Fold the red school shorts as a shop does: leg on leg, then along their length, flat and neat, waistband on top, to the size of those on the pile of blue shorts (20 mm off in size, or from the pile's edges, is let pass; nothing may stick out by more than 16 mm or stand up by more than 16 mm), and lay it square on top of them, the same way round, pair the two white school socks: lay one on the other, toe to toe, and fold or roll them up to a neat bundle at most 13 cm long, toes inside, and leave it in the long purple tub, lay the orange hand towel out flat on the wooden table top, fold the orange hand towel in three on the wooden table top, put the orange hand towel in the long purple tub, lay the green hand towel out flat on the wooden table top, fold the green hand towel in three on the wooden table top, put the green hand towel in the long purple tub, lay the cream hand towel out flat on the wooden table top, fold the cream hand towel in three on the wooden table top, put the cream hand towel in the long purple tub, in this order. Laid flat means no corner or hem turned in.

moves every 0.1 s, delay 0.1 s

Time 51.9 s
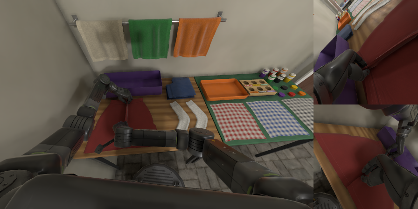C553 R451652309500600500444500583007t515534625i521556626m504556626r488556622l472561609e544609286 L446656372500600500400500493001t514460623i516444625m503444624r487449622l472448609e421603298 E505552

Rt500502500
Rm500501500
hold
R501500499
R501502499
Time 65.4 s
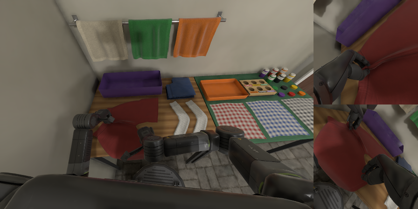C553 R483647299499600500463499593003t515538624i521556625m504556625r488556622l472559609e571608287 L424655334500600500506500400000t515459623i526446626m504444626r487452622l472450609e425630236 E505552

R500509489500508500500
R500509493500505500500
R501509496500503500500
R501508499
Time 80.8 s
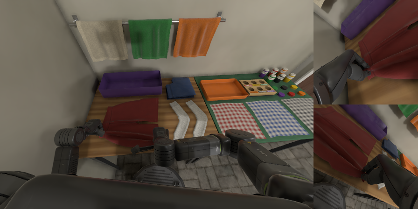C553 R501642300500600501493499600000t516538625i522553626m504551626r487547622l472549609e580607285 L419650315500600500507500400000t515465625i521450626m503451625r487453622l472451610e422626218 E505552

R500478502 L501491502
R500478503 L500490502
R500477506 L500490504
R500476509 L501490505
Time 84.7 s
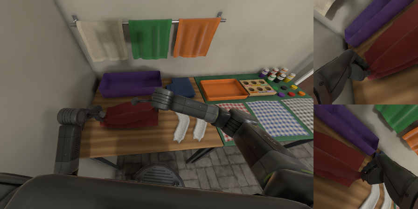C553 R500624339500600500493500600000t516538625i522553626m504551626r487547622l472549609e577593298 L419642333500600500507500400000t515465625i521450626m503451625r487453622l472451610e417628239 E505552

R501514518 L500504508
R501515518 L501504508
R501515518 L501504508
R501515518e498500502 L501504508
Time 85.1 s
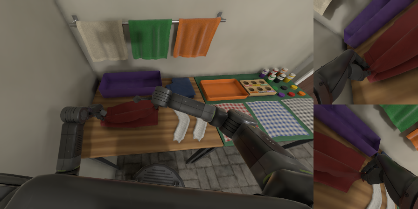C553 R500630347500600500493500600000t516538625i522553626m504551626r487547622l472549609e576594297 L419644336500600500507500400000t515465625i521450626m503451625r487453622l472451610e417628241 E505552

R501516518 L501504507
R501515518 L500504507
R501515517 L500505507
R501515515 L500505507
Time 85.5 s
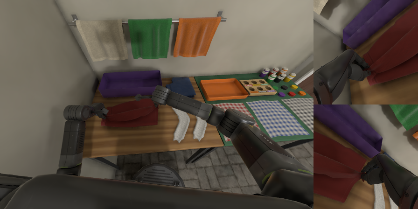C553 R500637355500600500493500600000t516538625i522553626m504551626r487547622l472549609e574594298 L418646340500600500507500400000t515465625i521450626m503451625r487453622l472451610e418628244 E505552

R501516515 L501505506
R501515514 L501505506
R501515513 L501505505
R501513512 L500504505
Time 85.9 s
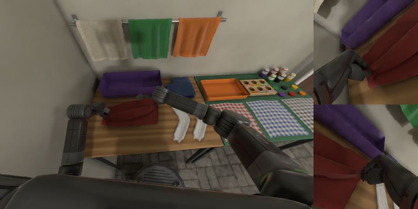C553 R500644361500600500493500600000t516538625i522553626m504551626r487547622l472549609e571595298 L418649342500600500507500400000t515465625i521450626m503451625r487453622l472451610e418628246 E505552

R501513511 L500504504
R501511510 L500504504
R501511509 L501504503
R501509508 L501503503
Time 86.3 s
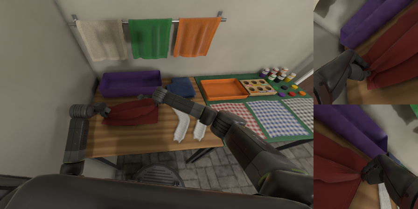C553 R500649366500600500493500600000t516538625i522553626m504551626r487547622l472549609e567596298 L418651344500600500507500400000t515465625i521449626m503451625r487453622l472451610e419628247 E505552

R501508506 L500503502
R501504503
hold
hold
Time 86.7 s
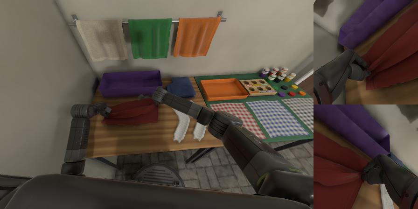C553 R499652368500600500493500600000t516538625i522553626m504551626r487547622l472549609e566597298 L418652345500600500507500400000t515465625i521449626m503451625r487453622l472451610e419628247 E505552

R501499501501500500500l500501500 L500499500502500500500t504462482r500499500
R501499502502500500500t502525488i498487494m501497497r500506500l498506501 L500499501503500500500t503473489i499512495m501502498r500493501l499494501
R501499502503500501500t500502498i499507500m500510500r499516501l498516501 L500499502503500501500t501495496i500492500m501489500r499485501l498485501
R501499501504500501500t499485500i499517499m500517500r499523500l500522500 L500498502503500501500t500511499i500481500m501479501r499477500l500478500
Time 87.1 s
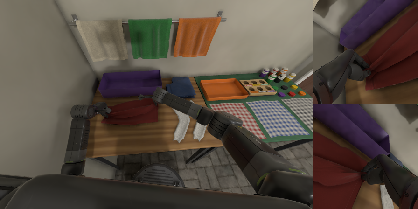C553 R499652369500600502493498600000t516539624i522553626m504553625r487550622l471552610e566597298 L418652346500600502507502400001t516465625i522448626m503449625r487450622l471448610e419628247 E505552

R501499502504500500500t499481500i499517500m500514499r500518500 L501498502503500500500t499516500i499481500m501483500r500481500l501484499
R500498502503500500500t499481501i499515499m500513500r501511499 L501498502503500500500t499518501i499482498m500486500r501490499
R500498502503500500500t500492500i499506499m500506500l501505499 L501499502503500500500t499508500i500493499m500495500r501496499l501495499
R500498501503500501500t500499500 L500499501503500500500i500499499
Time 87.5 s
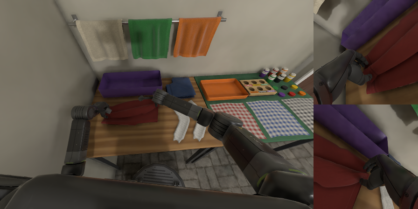C553 R499652370500600506493494600035t515521624i521572626m504570625r487572622l471572609e566597297 L418652347500600506507506400036t515479624i521427625m504428625r487429622l472429609e420628246 E505552

R501499501503500501500i500499500l501502500e502498500 L500498501503500500500
R501499502503500500500 L500498501503500501500
R500498502503500500500 L501499502503500501500
R500499501503500500500 L501500502503500500500t500499501i500501501
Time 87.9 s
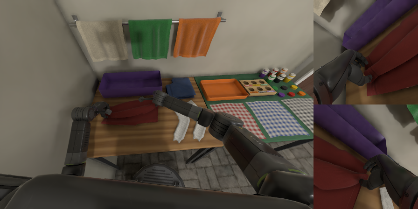C553 R499652371499599511493489599035t515522624i521572625m504572625r487573622l472574609e567597297 L418652348499599511507511401037t515480624i521428625m504428625r487428621l472426609e420629245 E505552

R500499501503500500500 L500499501503500500500
R501499502503500500500 L500498501504500500500t500498500
R500498502503500501500 L500498502504500501500
R501498502503500501500 L501498502503500501500
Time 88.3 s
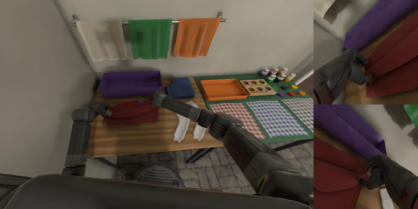C553 R499652372499599515493485599035t515522624i521572625m504572625r487573622l473574609e567598297 L418652349499599515507515401035t515479624i521428626m504428625r487428621l472426609e421629243 E505552

L501499501
R501500500501500500500
R500500499
hold
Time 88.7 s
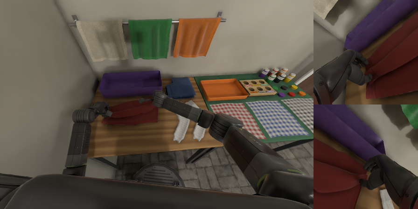C553 R499652373499598517493483598035t515522624i521572625m504572625r487573622l473574609e567598296 L418652350499599517507517402035t515478624i521428626m504428625r487428621l472426609e421629243 E505552

hold
hold
R501498501501500500500 L501499501502500500500
R501498502502500500500 L501498502503500500500t500500501
R500498503504500500500 L500499503503500500500
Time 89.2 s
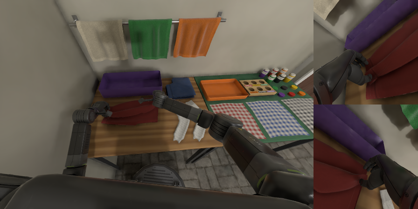C553 R499652374499598519493481598035t515522624i521572625m504572625r487573622l473574609e567599296 L418652351499598519507519402035t515478624i521428626m504428625r487428621l472426609e421629242 E505552

R500499503504500500500 L500499504504500500500
R500499503504500501500 L500499504504500500500
R501499504505500501500 L500498504505500501500
R501499505506500501500 L500498505505500501500
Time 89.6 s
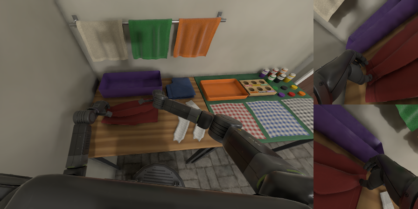C553 R499652375498597525493475597035t515522624i521572625m504572625r487573622l473574609e567600295 L417652353498597525507525403035t515479625i521428626m504428625r487428621l472426609e422629242 E505552

R501498505506500500500 L500499506506500501500t499499499
R500498505506500500500 L500498507506500500500
R500498505506500501500 L500498506506500500500
R500499505506500501500 L500498506507500501500
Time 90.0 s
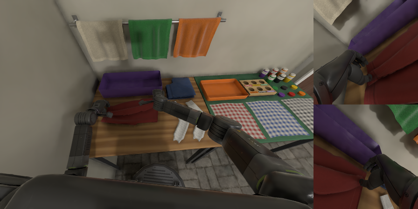C553 R498651378498594533493467594035t515522624i521572625m504572625r487573622l473574609e566601295 L417651356498595532507532406035t515478624i521428626m504428625r487428621l472426609e423630241 E505552

R500498505507500501500 L500499506507500501500
R500499505507500500500 L501498507507500501500
R501499505507500500500 L501498507507500500500
R501498505507500501500 L500499506507500500500t500501500
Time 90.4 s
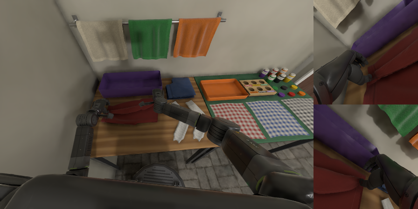C553 R498651380497591540494460591035t515522624i521572625m504572625r487573622l473574609e566602294 L417651359497591540506540409034t514478624i521428626m504428625r487428621l472426609e424630241 E505552

R500498504506500501500 L500499506506500501500
R500499504506500501500 L501498506506500501500t501501500
R500499503506500500500 L501498505506500500500
R501499503506500500500 L500498505506500500500
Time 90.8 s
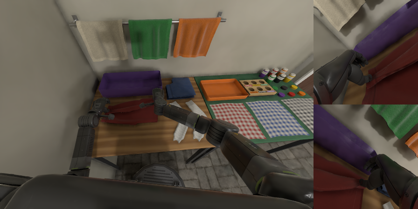C553 R498651383497587549494451587035t515522624i521572625m504572625r487573622l473574609e565604292 L417651362497587549506549413035t515479624i521428626m504428625r487428621l472426609e424630240 E505552

R500498503505500501500 L500498504505500501500
R501498503505500501500e499500501 L500498504505500501500
R501498502504500500500 L501499503504500500500
R501499502503500500500 L501499503504500500500
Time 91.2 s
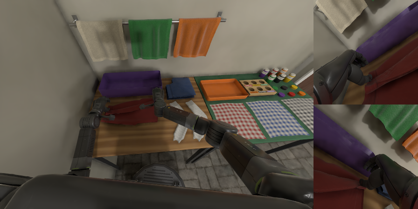C553 R498650384496583555494445583035t515522624i521572625m504572625r487573622l473574609e564604292 L416650364496584555506555417035t515479624i521428626m504428625r487428621l472426609e425630240 E505552

R501499502503500500500 L500498502
L500498501502500501500
hold
hold
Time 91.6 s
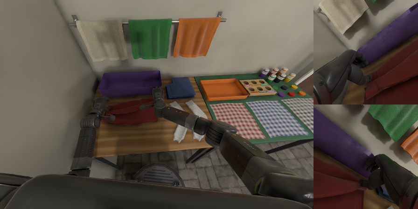C553 R498650385496582557494443582035t515522624i521572625m504572625r487573622l473574609e564605292 L416650365496582557506557418035t515479624i521428626m504428625r487428621l472426609e425630240 E505552

R501495499 L501496500499500500500t500501500i500498500m500499500r500498500l500498500
R500492499 L501492500t500507500i500493500m500493500r500492500l500493500
R500489499499500500500 L501489500498500500500t500512500i500488500m500488500r500488500l501490500
R500488498 L501488499497500500500
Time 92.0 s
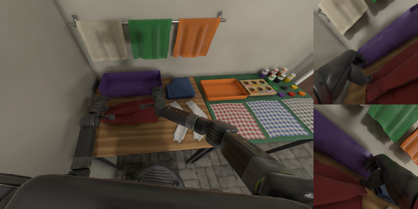C553 R498648385496582557494443582035t515522624i521572625m504572625r487573622l473574609e564604292 L416648365496583556506556417048t515484624i521422626m504421625r487421621l472419609e425630241 E505552

R500487498499500500500 L502487499497500500500
R499488497499500500500 L502488498497500499500l500497500
R499490496498500500500 L502489499497500499500
R499493495498500500500 L502491499497500500500
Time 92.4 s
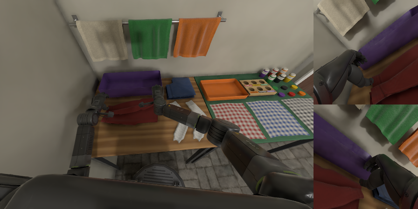C553 R497643384496583555494445583035t515522624i521572625m504572625r487573622l473574609e566603293 L417644364497585552506552415059t515491624i521416626m504416625r487416621l473414609e424630242 E505552

R498496494498500500500 L502493498497500500500l500499500
R497498492498500500500 L503495496496500500500
R496499489497500500500 L503497492496500500500
R496499486497500500500 L504497489496500500500e503501496
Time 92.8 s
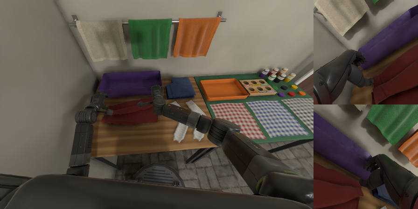C553 R496642380496585552494448585035t515522624i521572625m504572625r487573622l473574609e566603293 L417642363497588548506548412060t515491624i521416626m504416625r487416621l473413609e424630243 E505552

R495499484497500500500 L504498485495500500500e503501493
R495499482497500500500 L504497483495500500500e501500491
R494499482496500500500 L504498482496500499500e500500489
R494500483496500500500e500501500 L504499483496500499500
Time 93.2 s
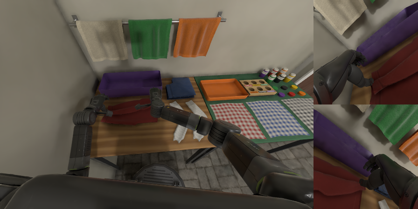C553 R494643374497587549494451587035t515522624i521572625m504572625r487573622l473574609e567604292 L419642357497591542506542410060t515491624i521416626m504416625r487416621l473413609e425630241 E505552

R494500484497500500500e499501500 L504499485496500500500
R496500486497500500500 L503499487497500500500
R497500488497500500500 L503499490497500500500
R498501491 L503501492
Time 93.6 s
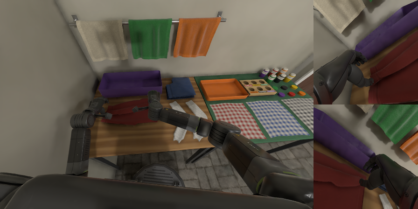C553 R491643368497589544494455589035t515522624i521572625m504572625r487573622l473574609e567605291 L420641351497592538507538408060t515491624i521416626m504416625r487416621l473413609e425630237 E505552

R498504493498500500500 L503504494498500500500
R498507494 L502507495
R499509495499500500500 L502509496499501500500
R500510496499500500500 L502510497499501500500
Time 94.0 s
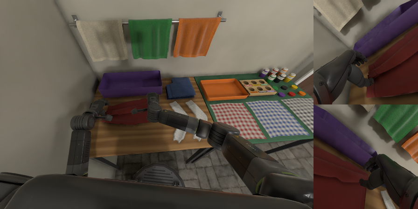C553 R490646365497591542494458590035t515522624i521572625m504572625r487573622l473574609e566606290 L420644348498593536506536407060t515491624i521416626m504416625r487416621l473413609e425630234 E505552

R500510497499500500500 L501510497499500500500
R500510498499500500500 L501509498
R501509498 L501509498499500500500
R501507498499500500500 L501507499
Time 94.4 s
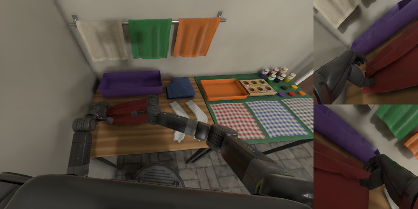C553 R490650364497591541494459591035t515522624i521572625m504572625r487573622l473574609e565607289 L421648348498594535506535406060t515491624i521416626m504416625r487416621l473413609e426630233 E505552

R500504499
hold
L501499500
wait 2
R501500502 L501501503
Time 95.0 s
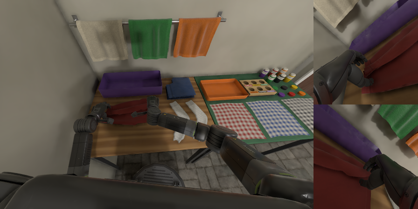C553 R490651364497591540494459591035t515522624i521572625m504572625r487573622l473574609e565608289 L421650347498594534506534406060t515491624i521416626m504416625r487416621l473413609e426630232 E505552

R501502504 L500502506
R501502506 L500502508
R500500506e497496504 L500501508
R500499506501500500500 L501501508
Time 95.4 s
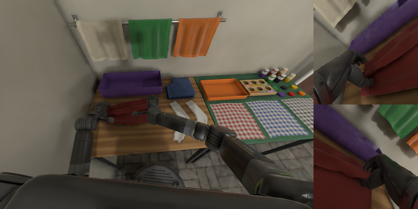C553 R490652366497591540494460591035t515522624i521572625m504572625r487573622l473574609e564607289 L420651350498594534506534406060t515491624i521416626m504416625r487416621l473413609e426630235 E505552

R500499506 L501499508
R501500506502500500500 L500499508
R501499506 L500499508501500500500
R501500505502500500500 L501499508502500500500
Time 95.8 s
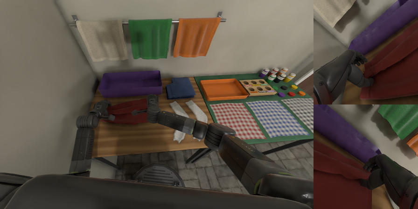C553 R490652369497591542494458590035t515522624i521572625m504572625r487573622l473574609e563607290 L420651354498594534506534406060t515491624i521416626m504416625r487416621l473413609e426630238 E505552

R500499506503500501500 L502499508
R500499506 L502499508502500501500
R500499506502500500500 L501498508t500499501
R500499506502500500500 L501498508502500500500
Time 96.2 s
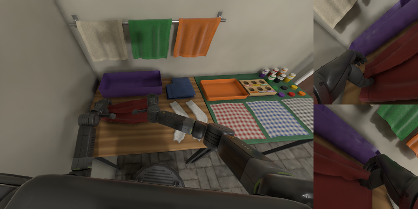C553 R489652371497589545494455589035t515522624i521572625m504572625r487573622l473574609e562607290 L420651357497593536506537407060t515491624i521416626m504416625r487416621l473413609e426631240 E505552

R500499505503500500500 L501498508502500500500
R500498505 L501499508502500500500t500498500
R501498505502500500500 L502498508
R501498506503500500500 L502498508502500500500
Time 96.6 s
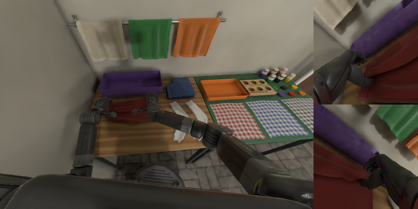C553 R489652373497588547494452588035t515522624i521572625m504572625r487573622l473574609e561607290 L421651360498592538506539408059t515491625i521416626m504416625r487416621l473413609e427631243 E505552

R500498506503500501500 L502497508t500499499
R499498505503500501500 L502497508t500500499
R499498505 L502497508502500501500
R499498505502500500500 L503498507
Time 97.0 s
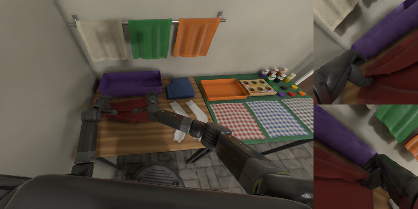C553 R489651376496586551494449586035t515522624i521572625m504572625r487573622l473574609e560606290 L421650364498592540506540409059t515490624i521416626m504416625r487416621l473413609e427631246 E505552

R500497506503500500500 L503498507502500500500e498499505
R500497506 L503497507e494498505
R500498505502500500500 L502497507502500500500t500501501e493498505
R500498505502500500500 L503497508e497499506
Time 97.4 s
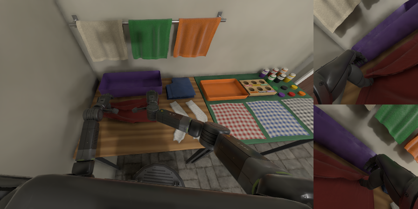C553 R488651379497584554494446584035t515522624i521572625m504572625r487573622l473574609e558606291 L422650367497590543506543410059t515491624i521416626m504416625r487416621l473413609e426630248 E505552

R500498505503500501500 L503497508502500500500e500500506
R500497506 L503497507t500499500e502500506
R500497505502500500500 L503498507502500500500e502500506
R500497505502500500500 L503497507e503499506
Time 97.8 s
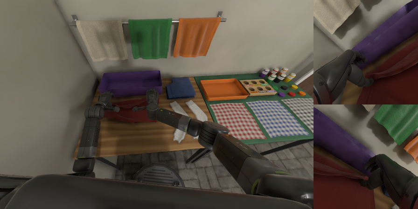C553 R488650381496583556494444582035t515522624i521572625m504572625r487573622l473574609e556605291 L423649371497589545506545411059t515491625i521416626m504416625r487416621l473413609e426630251 E505552

R500498505502500500500 L503497507502500501500e503500506
R500498505502500500500e497494505 L504497507e503500506
R500498504502500500500e497493506 L504498506501500500500e503500505
L503497504e502499503
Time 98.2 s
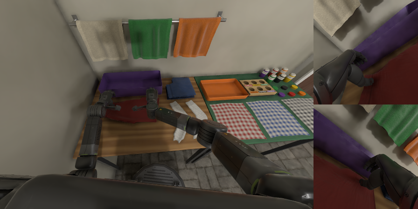C553 R488649384496581558494441581035t515522624i521572625m504572625r487573622l473574609e555603293 L424648374497589546506546412059t515490625i521416626m504416625r487416621l473413609e428630253 E505552

Le500500501
L501499499
hold
R501498500
hold
